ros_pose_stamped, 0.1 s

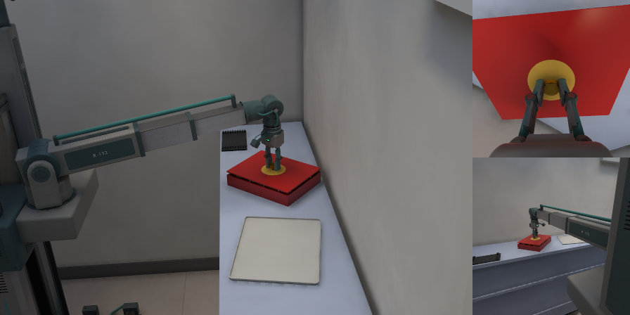R 803 185 78, 0 0 -100, -72 69 0, 26. Base. Camera 667 -1500 938, 0 90 -44, 100 -3 -6
pose: {position: {x: 0.8030, y: 0.1855, z: 0.0783}, orientation: {x: 0.392, y: -0.920, z: -0.001, w: 0.000}}
gripper: {position: 0.0264}
base: {forward: 0.0000, left: 0.0000, turn_left: 0.000}

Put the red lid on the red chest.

pose: {position: {x: 0.8020, y: 0.1851, z: 0.0747}, orientation: {x: 0.392, y: -0.920, z: -0.001, w: 0.000}}
gripper: {position: 0.0003}
base: {forward: 0.0000, left: -0.0002, turn_left: 0.000}
